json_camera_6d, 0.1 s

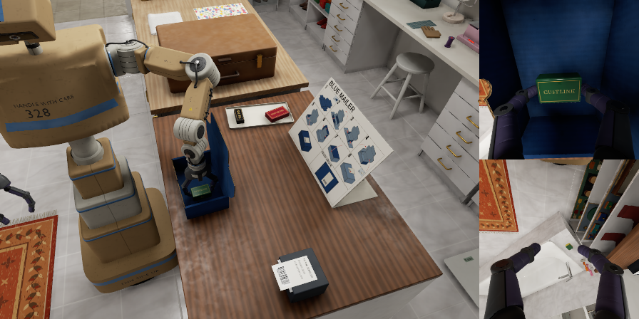R -672 167 984, 31 79 53, 89 -44 14, 61, tips 0 -39 146, 0 39 146. L -144 116 1204, -1 66 75, 95 -23 22, 66, tips 0 42 146, 0 -41 146. Base. Camera 1865, 1 -67 -75
{"right": {"position": [-0.672, 0.167, 0.984], "rotation": [-0.339, -0.432, 0.836, 0.890, -0.436, 0.136], "gripper": 0.061, "thumb": [0.000, -0.039, 0.146], "index": [0.000, 0.039, 0.146]}, "left": {"position": [-0.144, 0.116, 1.204], "rotation": [-0.316, -0.712, 0.627, 0.949, -0.231, 0.216], "gripper": 0.066, "thumb": [0.000, 0.042, 0.146], "index": [0.000, -0.041, 0.146]}, "base": [0.000, 0.000, 0.000]}

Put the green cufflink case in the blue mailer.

{"right": {"position": [-0.672, 0.167, 0.984], "rotation": [-0.339, -0.432, 0.836, 0.890, -0.436, 0.136], "gripper": 0.061, "thumb": [0.000, -0.039, 0.146], "index": [0.000, 0.039, 0.146]}, "left": {"position": [-0.144, 0.116, 1.205], "rotation": [-0.317, -0.711, 0.628, 0.949, -0.232, 0.216], "gripper": 0.072, "thumb": [0.000, 0.046, 0.146], "index": [0.000, -0.045, 0.146]}, "base": [0.000, 0.000, 0.000]}
